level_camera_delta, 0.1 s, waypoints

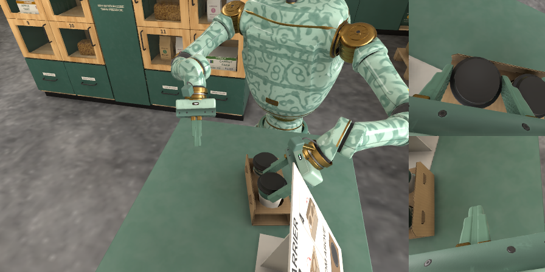R -37 534 629, 1 74 -67, -100 -1 -2, 0. L 151 562 490, -69 72 1, 2 0 100, 74. Base. Camera 666, -2 63 78, 100 3 0

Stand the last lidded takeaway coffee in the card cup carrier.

R500499501500500500501 L500519500501500501487 B500500500
